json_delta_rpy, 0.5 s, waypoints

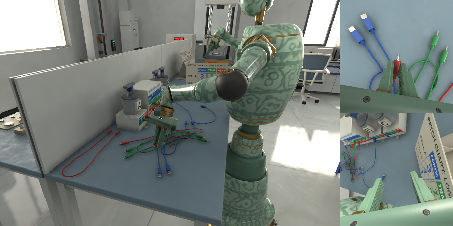R 352 -458 314, 35 55 -75, 26 -83 -49, 50. L 391 479 62, 13 39 -91, 95 -30 1, 12. Base. Camera 122 1119 499, 29 -87 -40, -95 -32 1

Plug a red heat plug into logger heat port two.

{"right": {"position": {"x": 0.1, "y": -0.4, "z": -0.2}}, "left": {"position": {"x": 24.3, "y": -190.1, "z": 12.0}, "rotation": {"roll": 0.3, "pitch": 0.1, "yaw": -30.1}, "grip": 0.00}, "base": {"forward": 0.2, "left": 0.0, "turn_left": 0.0}}
